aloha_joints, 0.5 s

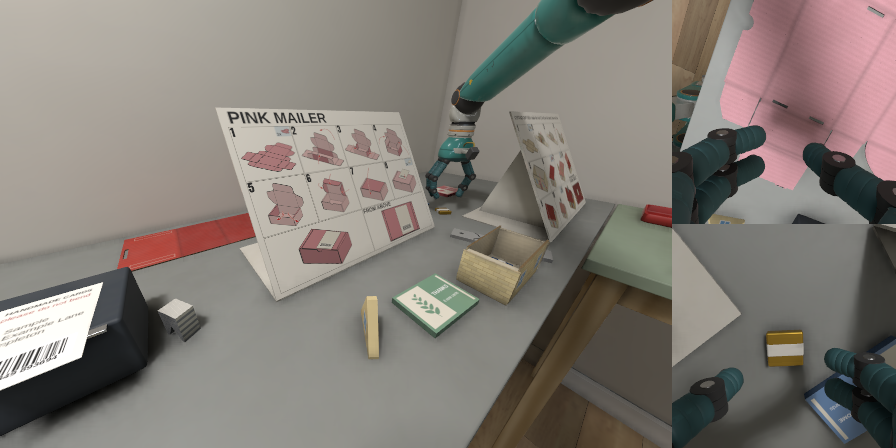R joints 83 89 -120 45 -40 63 90, 374 -727 862, 1 0 -100, 66 75 1, 56, tips 0 -37 145, 12 36 147, -12 36 147. L joints 85 90 -68 128 -81 84 71, 363 288 973, 0 0 -100, 97 23 0, 25, tips 0 22 145, 12 -20 146, -12 -21 147. Torso joints 467. Base. Head -46 25. Camera 171 -66 1049, 63 -65 -42, -72 -70 0
[1.475, 1.563, -1.180, 2.229, -1.420, 1.461, 1.239, 0.20, 0.000, 0.022, 0.145, 0.012, -0.020, 0.146, -0.012, -0.021, 0.147, 1.447, 1.548, -2.095, 0.782, -0.694, 1.107, 1.573, 0.44, 0.000, -0.037, 0.145, 0.012, 0.036, 0.147, -0.012, 0.036, 0.147, 0.467, 0.000, 0.000, 0.000, -0.799, 0.437]

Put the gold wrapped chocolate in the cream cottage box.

[1.475, 1.564, -1.180, 2.229, -1.420, 1.461, 1.239, 0.20, 0.000, 0.022, 0.146, 0.012, -0.020, 0.146, -0.012, -0.021, 0.147, 1.335, 1.492, -2.067, 0.747, -0.630, 1.044, 1.541, 0.45, 0.000, -0.037, 0.145, 0.012, 0.036, 0.147, -0.012, 0.036, 0.147, 0.467, 0.000, 0.000, 0.000, -0.798, 0.437]
